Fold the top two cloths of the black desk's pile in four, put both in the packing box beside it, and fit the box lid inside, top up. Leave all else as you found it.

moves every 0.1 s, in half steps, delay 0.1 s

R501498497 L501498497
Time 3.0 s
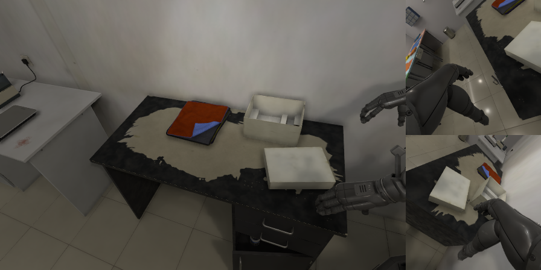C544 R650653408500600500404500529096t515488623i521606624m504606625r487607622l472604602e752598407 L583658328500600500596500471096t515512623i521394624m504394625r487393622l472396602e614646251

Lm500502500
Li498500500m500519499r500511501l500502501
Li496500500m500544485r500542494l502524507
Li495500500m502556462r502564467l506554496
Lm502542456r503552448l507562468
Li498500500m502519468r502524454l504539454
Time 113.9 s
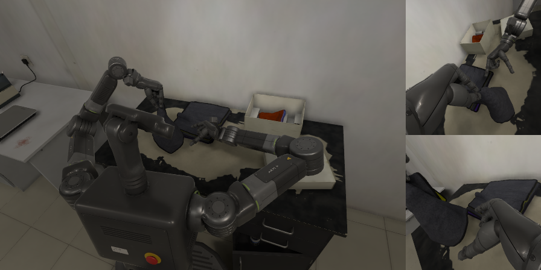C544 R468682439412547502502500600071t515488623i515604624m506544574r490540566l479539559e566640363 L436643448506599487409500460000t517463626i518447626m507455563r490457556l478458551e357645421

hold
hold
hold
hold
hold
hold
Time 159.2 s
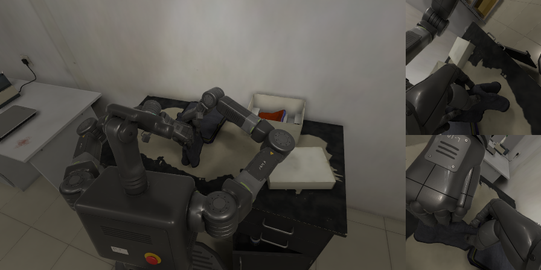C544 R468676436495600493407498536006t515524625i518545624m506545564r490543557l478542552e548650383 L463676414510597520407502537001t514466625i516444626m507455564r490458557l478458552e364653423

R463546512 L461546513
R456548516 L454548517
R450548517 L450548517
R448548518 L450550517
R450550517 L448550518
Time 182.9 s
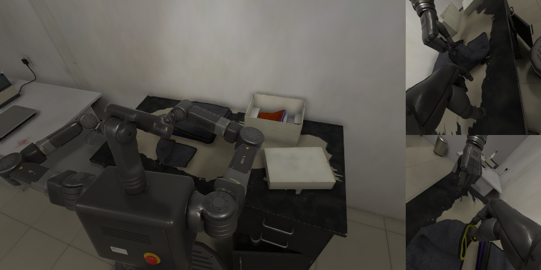C544 R430685445483598507408481535000t515538626i516556627m506544565r490543557l479542552e527656395 L386692436501600509401502488048t515496624i515410625m506456574r490460566l478461559e311648375

R480512505501500502500 L470490520497498499500
R473518509 L456486528497496499500
R467522512502500503500 L445482533497494499500
R466522513 L442482535498494501500
R465524511502500503500 L444482534498494501500
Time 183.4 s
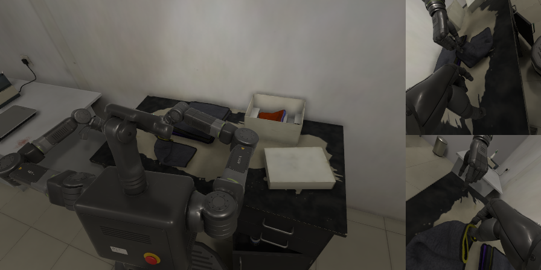C544 R424689447481598508409480535000t515538625i516556627m506544565r490543557l479542552e522658396 L377690443501600507401502485048t515496624i515410625m506456574r490460566l478461559e310648374

R463522512 L446484535497494499500
R461518513502502503500 L451486530497494499500
R458512515e458502510 L456488528
R455508514502500503500e453500511 L462488522501496502500
R453504515e449496511 L466490522501496502500
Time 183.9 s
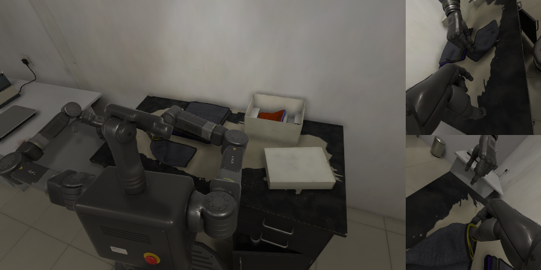C544 R415694451480598508409478536000t515538625i516556627m506544565r490543557l479542552e513661398 L365687450502600505402502481048t515496624i515410625m506456574r490460566l478461559e311648376

R453504515e449492511 L468492521
R453504518501500502500e449482511 L470494520500498500500e504498511
R453502518502500503500e448476509 L469492518500496500500
R453500518e444476507 L469490518
R456502516e444488502 L470492517
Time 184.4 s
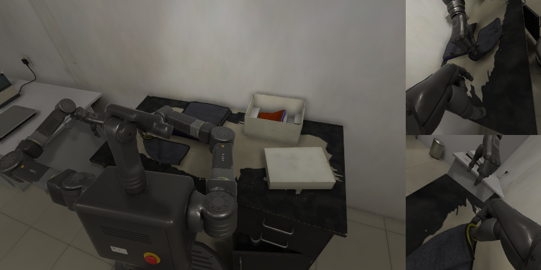C544 R402696456478597509409476535000t515538625i516556627m506544565r490543557l479542552e502658401 L356686456501600505402502478048t515496624i515410625m506456574r490460566l478461559e312648377

R458504515501502502500 L472494516501498502500
R467502512 L477494513
R478500506501500502500 L486494508500498500500
L495494503500498500500
R499498498501500502500
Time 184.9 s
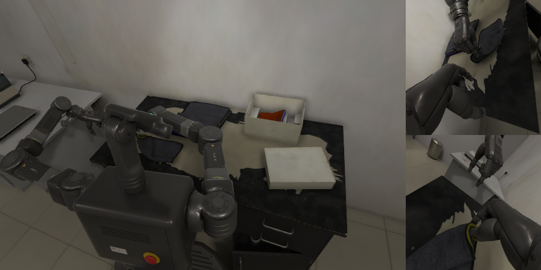C544 R394697459477597509410475535000t515538625i516556627m506544565r490543557l479542552e491657401 L350685459501600505403502477048t515496624i515410625m506456574r490460566l478461559e313648380

hold
hold
R501496497
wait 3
R501494497
hold
hold
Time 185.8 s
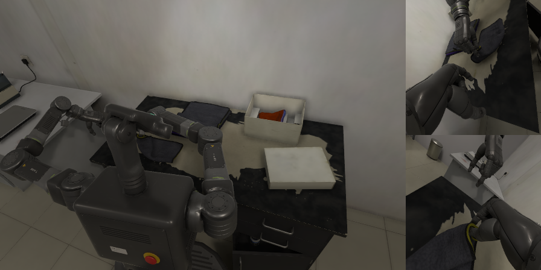C544 R394697459476597509410475535000t515539625i516556627m506544565r490543557l479542552e490657401 L350685459501600505403502476048t515496624i515410625m506456574r490460566l478461559e313648380

hold
R499504498
R496510498t501504498i501494498m500500502r500499502l500499501
R489516497t500493499i500505499m500500506r500500504l500499502
R486520496t500486499i499513499m500499508r500499504l501498506
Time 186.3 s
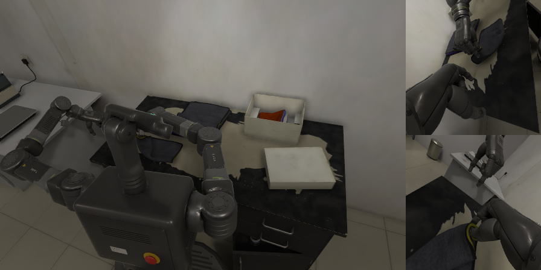C544 R393698459476597509410474535000t515538625i516556627m506544566r490542558l478541553e489658401 L350685459501600505403502476048t515496624i515410625m506456574r490460566l478461559e313648380

R486518496t500485499i499515499l500499503
R494512497r500500502
R499504498t500495500i499504500m500500502r500500502l500500502
R501500497t500499500l501499503
Ri500499500r500500502
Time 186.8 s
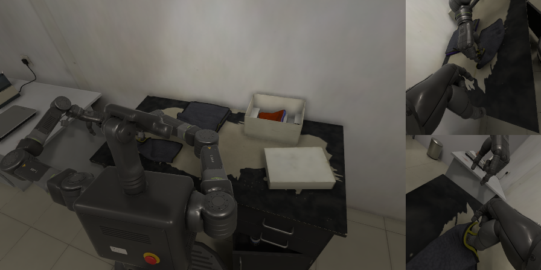C544 R391702459476597509410474535020t515523624i515571626m506543574r490542563l478539558e486660400 L350685459501600505403502476048t515496624i515410625m506456574r490460566l478461559e313648380

hold
Rr500499501
Rr500499501
hold
Rr500499501
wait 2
R500496491
R496496481
R494494469
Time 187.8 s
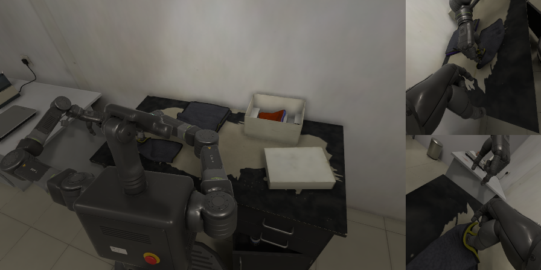C544 R390702458476597509410474535019t515523624i515570626m506543574r490540566l479539560e486660400 L350685459501600505403502476048t515496624i515410625m506456574r490460566l478461559e313648380

R492494461
R489494456e514486504
R488494454e509484504
R489494456e506486503
R487496457e503490501
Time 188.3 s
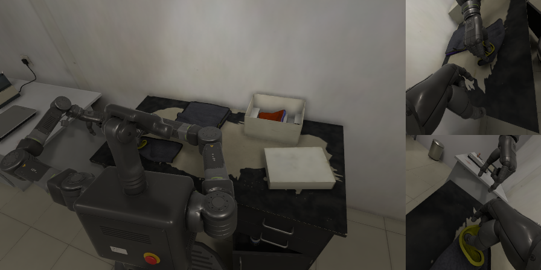C544 R388701449476597510410474535019t515523624i515570626m506543574r490540566l479539560e490658401 L350685459501600505403502476048t515496624i515410625m506456574r490460566l478461559e313648380

R484498456
R484498456
R482498457
R484498461
R487500466
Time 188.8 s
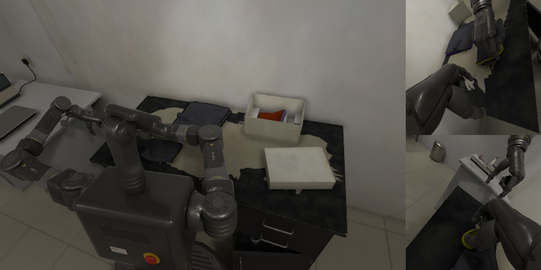C544 R384701439476597510410474535019t515523624i515570626m506543574r490540566l479539560e491655401 L350685459501600505403502476048t515496624i515410625m506456574r490460566l478461559e313648380

R492498474
R496498484e495510499
hold
hold
hold
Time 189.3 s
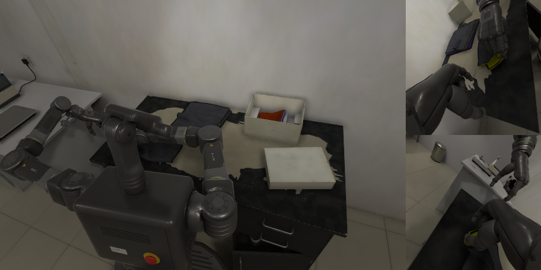C544 R382701435476597509410474535019t515523624i515570626m506543574r490540566l479539560e491656401 L350685459501600505403502476048t515496624i515410625m506456574r490460566l478461559e313648380

hold
hold
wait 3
R502490499
R498480501
R498470504
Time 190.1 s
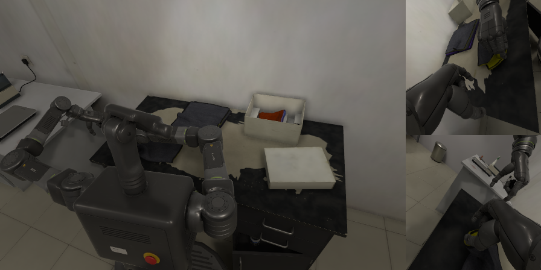C544 R382701435476597509410474535019t515523624i515570626m506543574r490540566l479539560e491656401 L350685459501600505403502476048t515496624i515410625m506456574r490460566l478461559e313648380

R496464505
R497460506
R497460506
R499466505
R498474504
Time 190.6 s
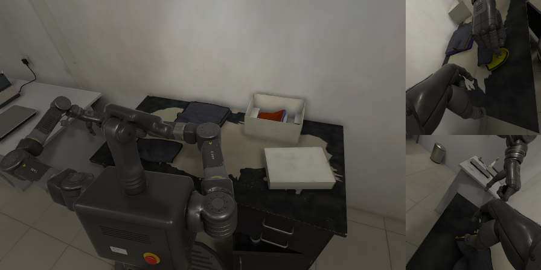C544 R381694437476597509410474535019t515523624i515570626m506543574r490540566l479539560e489652401 L350685459501600505403502476048t515496624i515410625m506456574r490460566l478461559e313648380

R501486502
R500492500
hold
hold
hold
R515496498499506498500t500495500i500505500 L506498499500496500500t500495500i500506500
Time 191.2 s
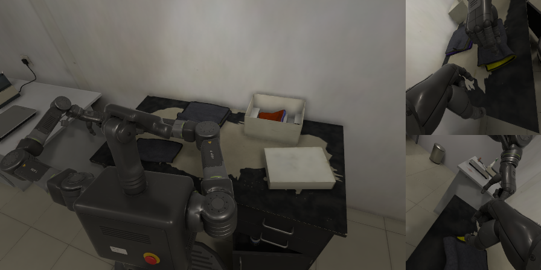C544 R380690438476597509410474535019t515523624i515570626m506543574r490540566l479539560e489651401 L350685459501600505403502476048t515496624i515410625m506456574r490460566l478461559e313648380

R532496500498514497500t500491500i500509500 L513500502500490500500t500489500i500511500
R561494506496528493500e543472503 L524500505500480500500t500493500i500506500
R584496510492540491500e554466502 L530502508500470500500t500495500i500504500m500500499r500500499
R601494511491548489500e562466499 L535502510499466498500t499500500i500502500m500500501r500500501
R605494511490552490500e558470497 L538504510499464498500t500497500i500504500r500500501
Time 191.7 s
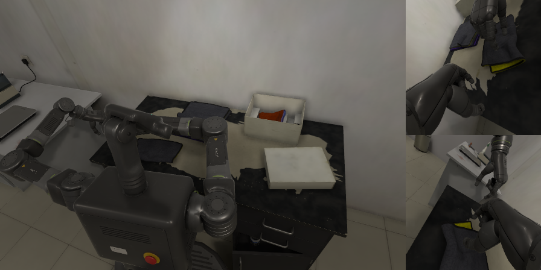C544 R393690440483598510418480554032t515514624i515579626m506543574r490540566l479539560e496647402 L354686461500600505408502462035t515488624i515419625m506456574r490460566l478461559e312648379

R604494512490554490500 L541506511500462500500t500497500i500503500m500500501
R603496515490556490500 L543506510498460501500t500498500i500503500r500500499
R595500517490556490500 L549508509497458499500t501494499i501507499m500500497r500500497l501500499
R584506519491558492500 L558512508497454499500t500499500i500501500m500500499r500500499l501500500
R574512520491562496500e508490498 L567516508496450500500i500498500r500500501
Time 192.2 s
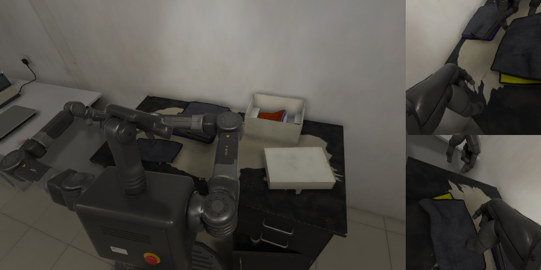C544 R417689444495600507449491586032t515514624i515579626m506543574r490540566l479539560e510641401 L365688464499600503425501434027t515483624i515426625m506456573r490460565l479460559e312649379

R568516523492564498500 L570518506496448500500m500500501
R566516522492564498500 L570518506496448500500m500500501
R564516523492564498500 L570520506496448500500
R563518522492564498500 L570518506495448499500
R562520520492560498500e489504501 L569520504495450499500
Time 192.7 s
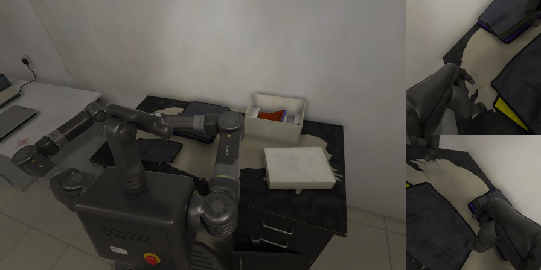C544 R434694450499600501500499600032t515514624i515579626m506543574r490540566l479539560e511641400 L381693466498600498459497409030t515484624i515422625m506457574r490460566l479461559e317652387

R555524515495548499500 L560526500496460500500
R546528508496534498500 L551530496498470501500
R532528500497518499500 L534528495498484501500
R519522496 L522522494
R509510495 L510512494
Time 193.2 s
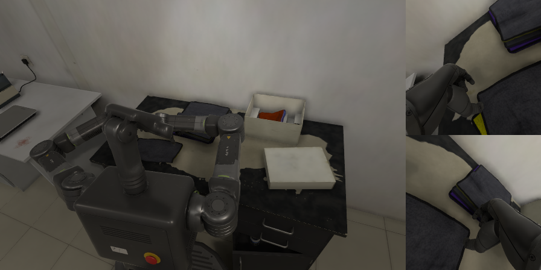C544 R445700453499600497531503595032t515514624i515579626m506543574r490540566l479539560e511643400 L393700466499600494484494401030t515484624i515422625m506457574r490460566l479461559e325656398

hold
R501498497
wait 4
R502498499
hold
hold
hold
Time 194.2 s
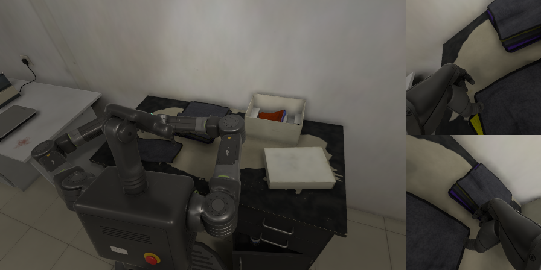C544 R445701453499600497531503595032t515514624i515579626m506543574r490540566l479539560e512644400 L394701466499600494484494401030t515484624i515422625m506457574r490460566l479461559e326657398

R501512497 L502510499
R502526499 L502524499
R502538499 L502536499
R502536499 L502536499
R501528497 L502528499
R501518497e494506501 L501518497
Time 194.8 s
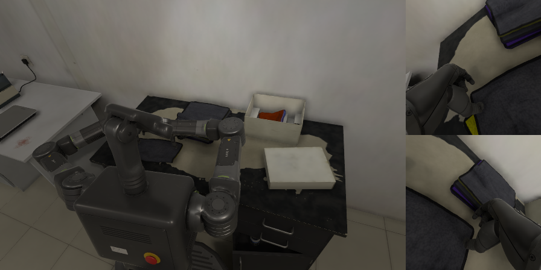C544 R445708453500600497531503595032t515514624i515579626m506543574r490540566l479539560e511648400 L394707466499600494484494401030t515484624i515422625m506457574r490460566l479461559e326659398

hold
L501502497
hold
L502500499
hold
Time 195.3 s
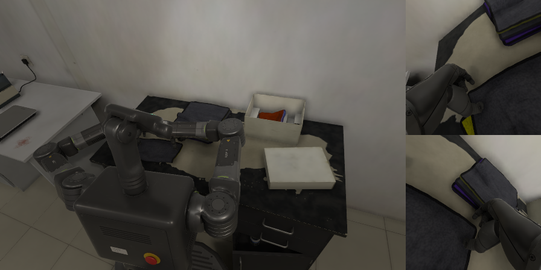C544 R445710453499600498531503595032t515514624i515579626m506543574r490540566l479539560e511648400 L394710466499600494484494401030t515484624i515422625m506457574r490460566l479461559e326660398

Rt501506500i500495500 Lt500495500i500505500
R501502497 L501500497
R500502496i500495500 L500500496
R501502493t500504500i500494500 L501500493500500500500t500495500i500505500
R499502489t500504500i500494500 L501500493498500501500t500495500
R499502489498500501500t500504500i500494500 L501500493i500505500
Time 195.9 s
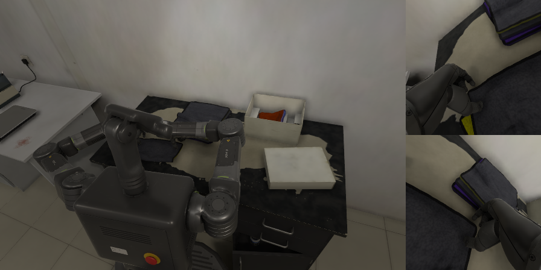C544 R445710452499600498531502595026t515519624i515575626m506543574r490540566l479539560e511649400 L394710466499600494484494402024t515481624i515427625m506457574r490460566l479461559e326660397

R499502489t500503500i500493500 L501500493498500501500t501495500i500505500
R499502489t500503500i500493499 L500500491497500499500i500505500
R499502489497500499500t500503500i500493499 L500500491497500499500t501495500i500505500
R499502489t500503500i501493499 L500500491497500499500t500495500i500505500
R499502489t500503500 L500500491497500502500t500495500i500505500
